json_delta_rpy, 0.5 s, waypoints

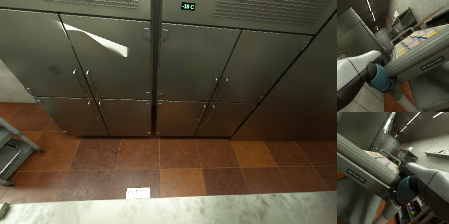R 753 -171 37, 46 0 -89, 89 0 46, 2, tips 19 47 150, 30 57 152, 6 82 151. L 772 162 41, 40 4 -92, -92 0 -40, 0, tips 21 -50 150, 30 -62 154, 5 -54 149. Base. Camera 3359 -501 1108, -2 66 -75, 99 13 9

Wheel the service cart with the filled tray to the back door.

{"right": {"position": {"x": 6.7, "y": 2.3, "z": 9.0}, "rotation": {"roll": -0.2, "pitch": 2.4, "yaw": 0.1}, "grip": 0.00, "thumb": {"thumb_x": 8.7, "thumb_y": 38.0, "thumb_z": -17.8}, "index": {"index_x": -1.9, "index_y": -19.5, "index_z": -11.1}}, "left": {"position": {"x": -8.9, "y": 8.6, "z": 7.6}, "rotation": {"roll": -1.7, "pitch": -1.4, "yaw": -0.1}, "thumb": {"thumb_x": 6.1, "thumb_y": -33.6, "thumb_z": -16.9}, "index": {"index_x": -2.1, "index_y": 26.7, "index_z": -13.2}, "middle": {"middle_x": 1.8, "middle_y": 3.8, "middle_z": -2.6}}, "base": {"forward": 124.7, "left": -23.3, "turn_left": 0.3}}
